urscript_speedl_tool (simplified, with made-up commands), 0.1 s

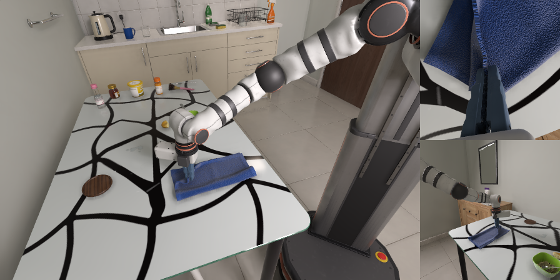R -94 515 507, -2 100 0, 97 2 -26, 3. Camera 553, -3 59 81, 100 5 0

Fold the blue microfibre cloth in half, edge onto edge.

speedl(in_tool([0.042, -0.089, -0.056, 0.23, -0.21, 1.09]), a=5)
rq_move(254)
